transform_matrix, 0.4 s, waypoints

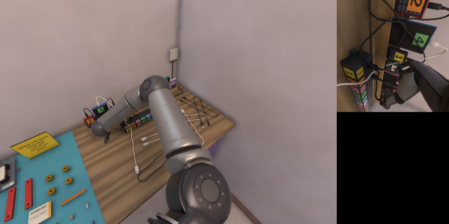R 514 -410 947, -30 -75 -59, 91 -42 6, 30, tips 13 10 92, 13 68 92, 6 37 62, -8 34 56. Base. Head -63 46. Camera 88 -74 1491, 31 -61 -72, -89 -45 0
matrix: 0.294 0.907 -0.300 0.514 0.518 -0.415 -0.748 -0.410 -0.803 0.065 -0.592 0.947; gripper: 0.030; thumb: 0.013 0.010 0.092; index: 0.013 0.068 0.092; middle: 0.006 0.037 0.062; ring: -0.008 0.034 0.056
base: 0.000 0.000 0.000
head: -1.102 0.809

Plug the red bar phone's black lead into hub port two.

matrix: 0.031 0.983 -0.182 0.497 0.839 -0.124 -0.530 -0.415 -0.544 -0.137 -0.828 0.950; gripper: 0.017; thumb: 0.014 0.016 0.090; index: 0.014 0.057 0.091; ring: -0.008 0.034 0.055
